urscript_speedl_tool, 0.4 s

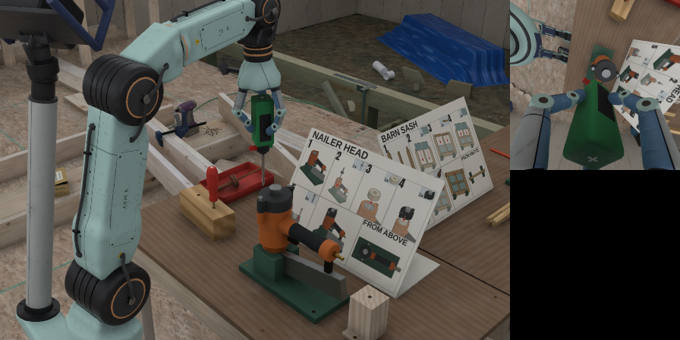R 8 546 1214, 3 100 0, 88 -3 47, 38, tips 0 -23 144, 18 20 144, -31 4 145. Base. Camera 971, 0 48 88, 100 1 0

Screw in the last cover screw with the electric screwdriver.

speedl(in_tool([-0.002, -0.006, 0.013, 0.00, 0.00, 0.00]), a=5)
rq_move(213)
set_thumb([0.000, 0.000, 0.000])
set_index([-0.002, 0.001, -0.002])
set_middle([-0.003, -0.001, 0.001])
set_base([0.000, 0.000, 0.000])
